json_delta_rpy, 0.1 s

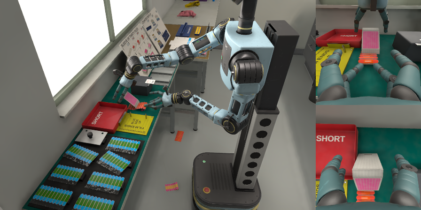R 673 -69 886, 46 -6 -88, -13 -99 0, 112, tips 18 -66 131, 19 66 131, -19 66 131, -19 -66 131. L 498 -35 855, 96 -13 -24, -13 -99 0, 107, tips 19 57 131, 19 -66 131, -19 -20 131, -19 20 131. Base. Camera 335 1083 1675, 9 -79 -60, -100 -8 -3

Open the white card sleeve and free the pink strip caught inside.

{"right": {"thumb": {"thumb_x": 0.0, "thumb_y": 3.9, "thumb_z": 0.0}, "index": {"index_x": 0.0, "index_y": -1.0, "index_z": 1.0}, "middle": {"middle_x": 0.0, "middle_y": -2.0, "middle_z": 1.0}, "ring": {"ring_x": 0.0, "ring_y": 1.0, "ring_z": 0.0}}}
